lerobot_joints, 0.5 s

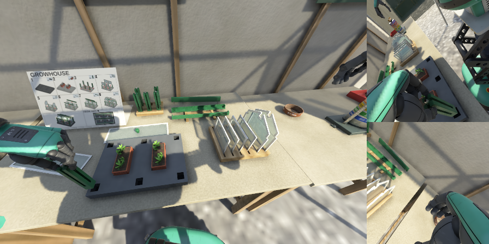R joints 114 80 -84 88 99 -76 -11, 522 -439 312, 0 0 -100, 94 34 0, 64, tips 15 7 124, 21 86 126, 4 86 125, -13 86 122, -27 89 109. L joints 69 127 -65 135 140 -67 -77, 253 337 190, 0 0 -100, -24 97 0, 9, tips 15 -30 124, 15 -62 125, 7 -45 63, -10 -43 56, -22 -42 51. Torso joints 237. Base. Head 7 37. Camera 144 10 491, 71 9 -70, 12 -99 -2
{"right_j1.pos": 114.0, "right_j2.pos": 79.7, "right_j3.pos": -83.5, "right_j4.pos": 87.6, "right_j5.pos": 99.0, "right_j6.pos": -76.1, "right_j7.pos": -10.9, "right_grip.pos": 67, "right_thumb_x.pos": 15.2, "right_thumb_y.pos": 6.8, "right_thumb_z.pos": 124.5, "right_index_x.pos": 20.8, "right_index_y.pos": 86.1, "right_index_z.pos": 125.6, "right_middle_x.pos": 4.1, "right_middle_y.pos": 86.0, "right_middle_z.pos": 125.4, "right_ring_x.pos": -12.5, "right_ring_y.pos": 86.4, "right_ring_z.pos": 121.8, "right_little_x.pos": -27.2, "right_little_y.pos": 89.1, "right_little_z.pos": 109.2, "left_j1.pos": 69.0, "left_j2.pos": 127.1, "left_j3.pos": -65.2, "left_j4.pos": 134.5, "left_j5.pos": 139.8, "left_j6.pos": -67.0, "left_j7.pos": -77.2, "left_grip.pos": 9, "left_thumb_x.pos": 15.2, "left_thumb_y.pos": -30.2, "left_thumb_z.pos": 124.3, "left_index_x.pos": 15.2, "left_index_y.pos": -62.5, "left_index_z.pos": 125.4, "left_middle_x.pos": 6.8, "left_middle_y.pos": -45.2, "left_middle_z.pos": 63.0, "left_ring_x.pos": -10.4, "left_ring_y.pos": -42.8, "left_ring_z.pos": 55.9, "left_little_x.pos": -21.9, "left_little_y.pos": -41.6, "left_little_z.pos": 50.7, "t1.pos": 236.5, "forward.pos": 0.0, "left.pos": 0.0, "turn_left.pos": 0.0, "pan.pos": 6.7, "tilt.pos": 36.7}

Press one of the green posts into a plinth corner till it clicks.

{"right_j1.pos": 114.0, "right_j2.pos": 79.7, "right_j3.pos": -83.6, "right_j4.pos": 87.6, "right_j5.pos": 98.9, "right_j6.pos": -76.1, "right_j7.pos": -10.9, "right_grip.pos": 67, "right_thumb_x.pos": 15.3, "right_thumb_y.pos": 6.6, "right_thumb_z.pos": 124.5, "right_index_x.pos": 20.8, "right_index_y.pos": 86.6, "right_index_z.pos": 125.6, "right_middle_x.pos": 4.1, "right_middle_y.pos": 86.1, "right_middle_z.pos": 125.5, "right_ring_x.pos": -12.5, "right_ring_y.pos": 86.6, "right_ring_z.pos": 121.8, "right_little_x.pos": -27.1, "right_little_y.pos": 88.5, "right_little_z.pos": 109.1, "left_j1.pos": 68.5, "left_j2.pos": 127.1, "left_j3.pos": -67.2, "left_j4.pos": 135.1, "left_j5.pos": 138.7, "left_j6.pos": -65.3, "left_j7.pos": -78.3, "left_grip.pos": 0, "left_thumb_x.pos": 17.0, "left_thumb_y.pos": -50.4, "left_thumb_z.pos": 117.3, "left_index_x.pos": 18.3, "left_index_y.pos": -43.3, "left_index_z.pos": 118.3, "left_middle_x.pos": 6.7, "left_middle_y.pos": -45.3, "left_middle_z.pos": 63.0, "left_ring_x.pos": -10.6, "left_ring_y.pos": -43.0, "left_ring_z.pos": 55.8, "left_little_x.pos": -21.3, "left_little_y.pos": -41.2, "left_little_z.pos": 51.3, "t1.pos": 236.6, "forward.pos": 0.1, "left.pos": 0.0, "turn_left.pos": 0.0, "pan.pos": 6.7, "tilt.pos": 36.7}
